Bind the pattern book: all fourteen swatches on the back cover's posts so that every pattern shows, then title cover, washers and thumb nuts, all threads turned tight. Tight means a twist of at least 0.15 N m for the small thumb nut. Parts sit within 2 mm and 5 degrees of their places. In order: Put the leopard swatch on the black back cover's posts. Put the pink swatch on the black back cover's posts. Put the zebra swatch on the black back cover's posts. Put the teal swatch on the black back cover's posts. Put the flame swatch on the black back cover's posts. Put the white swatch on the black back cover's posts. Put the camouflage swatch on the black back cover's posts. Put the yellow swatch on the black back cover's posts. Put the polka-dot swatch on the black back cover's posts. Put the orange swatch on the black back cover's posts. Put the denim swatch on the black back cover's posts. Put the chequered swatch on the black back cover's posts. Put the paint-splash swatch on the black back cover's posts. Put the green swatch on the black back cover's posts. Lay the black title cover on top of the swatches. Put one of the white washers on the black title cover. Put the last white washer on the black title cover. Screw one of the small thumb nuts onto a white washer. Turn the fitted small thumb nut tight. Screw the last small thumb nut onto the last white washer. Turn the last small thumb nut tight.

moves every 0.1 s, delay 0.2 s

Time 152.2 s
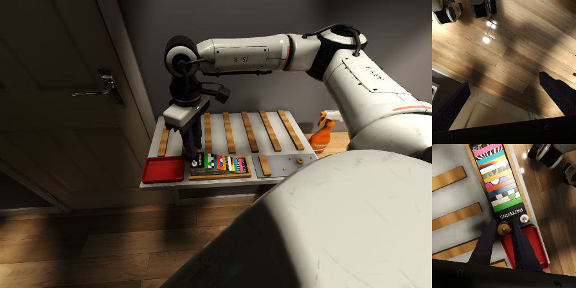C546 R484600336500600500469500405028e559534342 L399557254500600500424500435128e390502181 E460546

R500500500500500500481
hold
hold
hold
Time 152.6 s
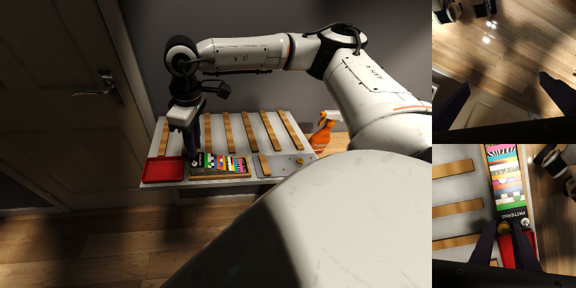C546 R484600336500600500473500404028e559534342 L399557254500600500424500435128e390502181 E460546

hold
hold
R500500500500504500500
R500500500500523500500
R500500500500542500500
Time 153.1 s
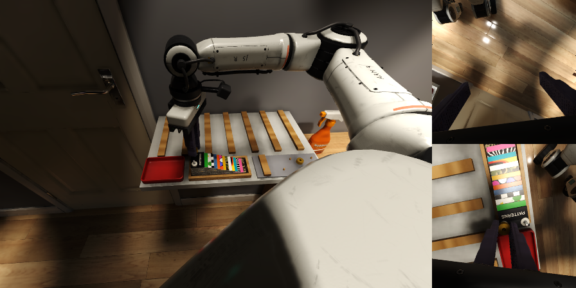C546 R484600336500600500470500404020e559534342 L399557254500600500424500435128e390502181 E460546

R500500500500550500500
R500500500500552500500e501497500
R500500500500552500500
R500500500500552500500
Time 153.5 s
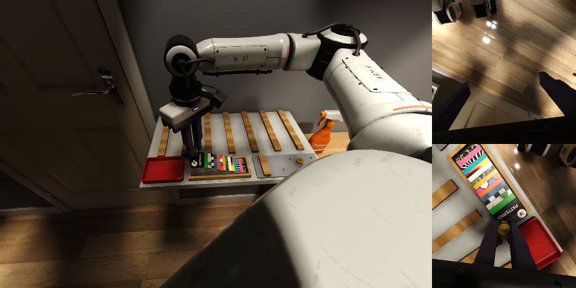C546 R484600336500600500421500439020e559533342 L399557254500600500424500435128e390502181 E460546

R500500500500552500500e500496499
R500500500500552500500
R500500500500552500500
R500500500500552500500
